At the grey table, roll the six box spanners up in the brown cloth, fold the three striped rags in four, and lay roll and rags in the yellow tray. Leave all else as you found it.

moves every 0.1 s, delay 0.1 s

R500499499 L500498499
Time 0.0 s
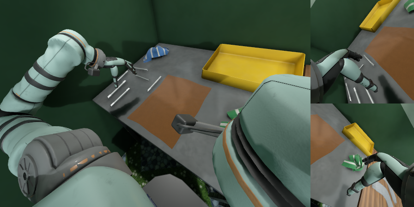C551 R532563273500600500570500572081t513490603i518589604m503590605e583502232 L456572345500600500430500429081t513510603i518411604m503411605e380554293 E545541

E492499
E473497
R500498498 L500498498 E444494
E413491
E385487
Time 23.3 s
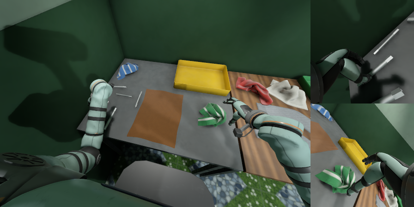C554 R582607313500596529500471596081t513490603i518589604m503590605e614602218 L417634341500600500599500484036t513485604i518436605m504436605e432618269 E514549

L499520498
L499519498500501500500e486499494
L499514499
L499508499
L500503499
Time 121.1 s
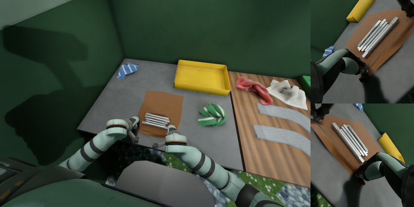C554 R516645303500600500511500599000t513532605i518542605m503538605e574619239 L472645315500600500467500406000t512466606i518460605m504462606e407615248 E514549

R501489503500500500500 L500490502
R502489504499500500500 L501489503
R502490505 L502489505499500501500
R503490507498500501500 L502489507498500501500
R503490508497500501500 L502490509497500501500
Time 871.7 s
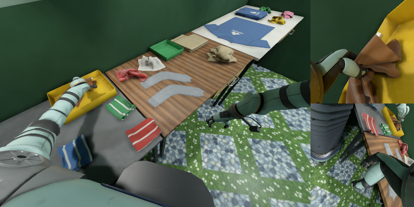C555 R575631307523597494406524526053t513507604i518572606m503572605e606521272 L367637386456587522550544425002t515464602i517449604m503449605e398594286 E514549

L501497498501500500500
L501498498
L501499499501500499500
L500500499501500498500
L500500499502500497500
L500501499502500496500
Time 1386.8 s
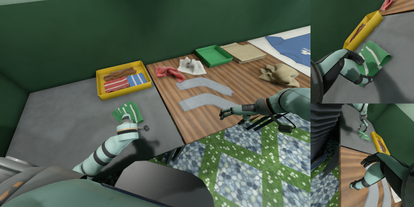C554 R581615308501600500408501538061t513503605i518577606m504577605e631558236 L459640317491598519541521411047t513491604i518431606m503430605e415621244 E514549

L486495489508500504500
L489496491506500503500
L493497495503500502500e489495499
L496498497501500501500e495498501
Le499500500
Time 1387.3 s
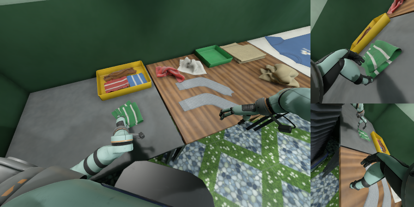C554 R582615308501600500408501538061t513503605i518577606m504577605e632559236 L454639314487595528539531413048t513491604i518431606m503430605e408618241 E514549

hold
hold
L498502499501500500500
L496504499501501500500
L493507499502502501500
L492509499502502501500
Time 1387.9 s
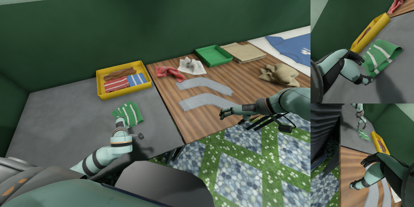C554 R581615308501600500408501538061t513503605i518577606m504577605e632558236 L454640314487595529539532413048t513491604i518431606m503430605e406617240 E514549

L494508499
L496506500501501500500
L498504501
L498503502
L498501502
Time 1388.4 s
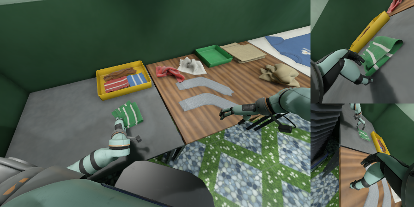C554 R582615308501600500408501538061t513503605i518577606m504577605e632558236 L451644314487594531536534413048t513491604i518431606m503430605e402614240 E514549

L498499503
L498499504
L498499503
L499498503
L499497503
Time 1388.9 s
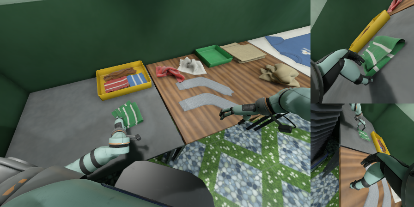C554 R581615308501600500408501538061t513503605i518577606m504577605e632558236 L450645316487594531536534413048t513491604i518431606m503430605e401614242 E514549

L499496503e498499506
L499496503
L499496502
L498495502
L498495502
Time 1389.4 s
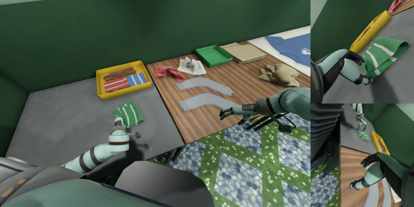C554 R581615308501600500408501538061t513503605i518577606m504577605e632558236 L450643318487594531536534413048t513491604i518431606m503430605e401614244 E514549

L499496502
L500496501
L499497501
L499498500
hold
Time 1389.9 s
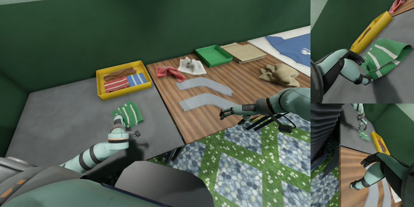C554 R581615308501600500408501538061t513503605i518577606m504577605e632558236 L450642319487594531536534413048t513491604i518431606m503430605e401614244 E514549

hold
L500499498499501500500
L501499496498501499500
L501500494496502498500
L501501493495503498500
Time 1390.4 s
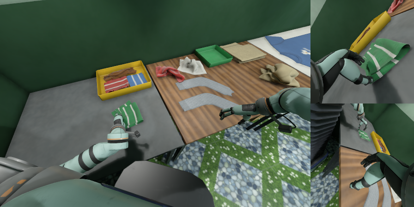C554 R581615308501600500408501538061t513503605i518577606m504577605e632558236 L450642318488595529536532412048t513491604i518431606m503430605e401614244 E514549

L500501493495503498500
L500501494495502498500
L500503496495501498500
L500504497495500498500
L499504498495500498500
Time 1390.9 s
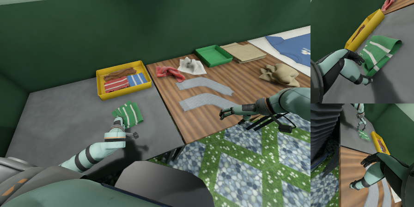C554 R581615308501600500408501538061t513503605i518577606m504577605e632558236 L451644315493598520533521408048t513491604i518431606m503430605e400613243 E514549

L499504499495500498500
L499503500496500499500
L499502500
L499501499499500499500
Le498498503
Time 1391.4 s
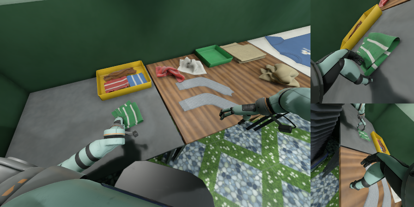C554 R581615308501600500408501538061t513503605i518577606m504577605e632558236 L451646315495599514533515407049t513491604i518429605m503430605e400613243 E514549

hold
hold
hold
L500499499
L500499499502500501500
L499498500505500502500
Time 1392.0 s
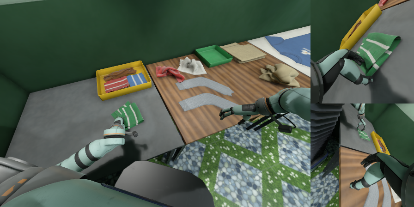C554 R581615308501600500408501538061t513503605i518577606m504577605e632558236 L451646315495599514534514407048t513491604i518430606m503430605e400613244 E514549

L499497500508500503500
L500497499512500504500
L500496499515500505500
L500495499516500506500
L500495499515500506500
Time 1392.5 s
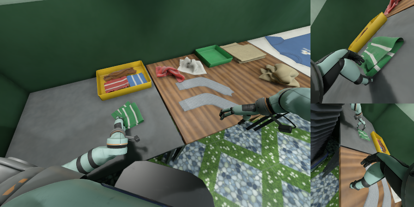C554 R581615308501600500408501538061t513503605i518577606m504577605e632558236 L450644316487593534532536412048t513491604i518430606m503430605e399612242 E514549

L500496499515500505500e498499501
L500496498516500505500e499499502
L500496498515500505500
L501496498513500505500
L501497499511500504500
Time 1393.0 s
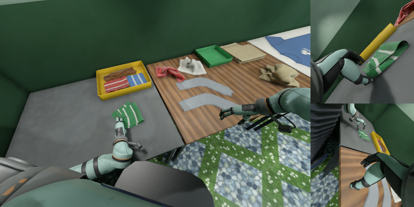C554 R581615308501600500408501538061t513503605i518577606m504577605e632558236 L451642316478578559526563427048t513491604i518430606m503430605e399612242 E514549

L500498499507500502500
hold
hold
L500499500
L500499502
L501499503
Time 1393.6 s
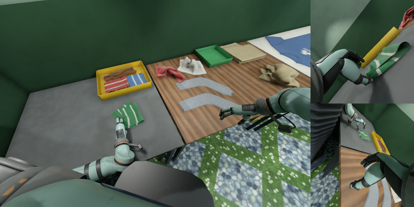C554 R581615308501600500408501538061t513503605i518577606m504577605e632559236 L451642316476572565524570432048t513491604i518430606m503430605e400613241 E514549

L502499503
L502499503
L503499504
L504498504
L504498503
